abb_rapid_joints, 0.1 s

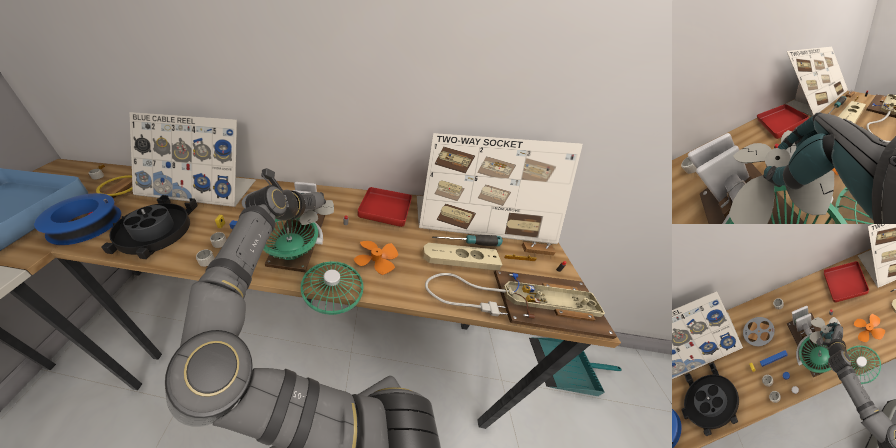R joints -61 66 -96 95 36 42 98, 591 -100 159, 72 -17 -67, -24 -97 -1, 16, tips 13 19 104, 13 57 105, 5 37 55. Torso joints 418. Base. Camera 15 120 600, 68 -35 -64, -46 -89 0
MoveAbsJ [-61.4,66.5,-95.5,95.4,36.0,41.9,98.4], vmax, fine, tool0;
g_MoveTo 15.9;
Set_thumb [13.2,18.7,104.3];
Set_index [12.6,57.0,105.1];
Set_middle [5.2,37.3,54.6];
Set_torso [417.9];
Set_base [0.0,0.0,0.0];

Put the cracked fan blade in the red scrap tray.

MoveAbsJ [-49.5,61.6,-91.0,92.2,37.8,35.7,90.7], vmax, fine, tool0;
g_MoveTo 0.6;
Set_thumb [14.2,26.7,102.3];
Set_index [13.6,50.0,103.2];
Set_middle [5.2,37.3,53.6];
Set_base [-0.1,0.0,0.0];
